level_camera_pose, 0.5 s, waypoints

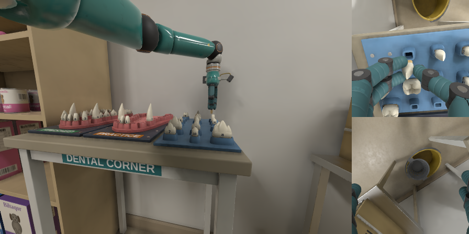R 293 -109 92, 0 100 0, -70 0 72, 126, tips 0 -75 146, 12 74 147, -12 74 147. L 162 28 531, 1 100 0, -35 0 -94, 7, tips 0 11 145, 12 -12 147, -12 -13 146. Base. Head 46 8. Camera 88, 0 14 99, 100 0 0
R573473273500600500430500572126t500500500i500500500m500500500 L541507383501600500465500406007t500500500i500500500m500500500 B500500500 E500500

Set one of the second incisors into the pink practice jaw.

L519489373500600500529500404000t500497499i500502499m500503499
